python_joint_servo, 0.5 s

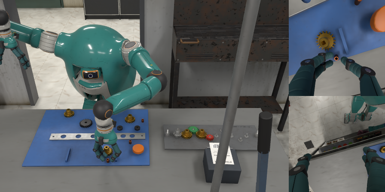R joints 138 111 -72 131 128 -108 -33, 301 -319 211, 0 0 -100, 0 100 0, 126, tips 0 -75 146, 12 74 147, -12 74 147. L joints 106 62 -68 71 -88 93 115, 623 278 35, 1 1 -100, 14 99 1, 18, tips 0 19 145, 12 -17 147, -12 -17 147. Torso joints 389. Base. Camera 1402 625 902, -80 -20 -56, -24 97 0
right.servo_j([2.408, 1.937, -1.264, 2.292, 2.237, -1.880, -0.583])
right.gripper.move(0.126)
right.move_thumb(0.000, -0.075, 0.146)
right.move_index(0.012, 0.074, 0.147)
right.move_middle(-0.012, 0.074, 0.147)
left.servo_j([1.842, 1.087, -1.195, 1.239, -1.543, 1.630, 2.002])
left.gripper.move(0.018)
left.move_thumb(0.000, 0.019, 0.145)
left.move_index(0.012, -0.017, 0.147)
left.move_middle(-0.012, -0.017, 0.147)
torso.move(0.389)
base.move(0.000, 0.000, 0.000)

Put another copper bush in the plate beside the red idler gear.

left.servo_j([1.830, 1.085, -1.199, 1.242, -1.550, 1.617, 2.005])
left.gripper.move(0.013)
left.move_thumb(0.000, 0.015, 0.145)
left.move_index(0.012, -0.011, 0.147)
left.move_middle(-0.012, -0.012, 0.147)
